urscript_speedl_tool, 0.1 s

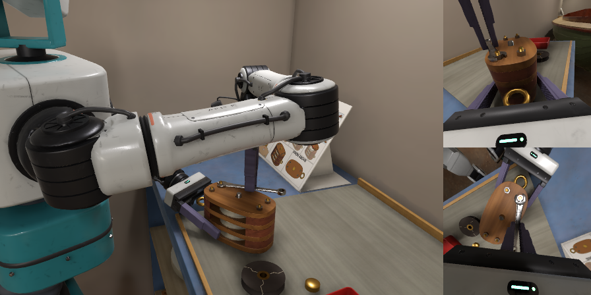R 76 421 793, 1 100 0, 28 0 96, 13. L 23 519 772, 76 31 -57, -61 1 -80, 98. Base. Camera 552, 0 38 93, 100 -1 0

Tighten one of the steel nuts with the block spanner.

speedl(in_tool([0.000, 0.000, 0.000, 0.00, 0.00, 0.00]), a=5) # right
rq_move(255) # right
speedl(in_tool([0.000, 0.000, 0.000, 0.00, 0.00, 0.00]), a=5) # left
rq_move(79) # left
set_base([0.000, 0.000, 0.00])
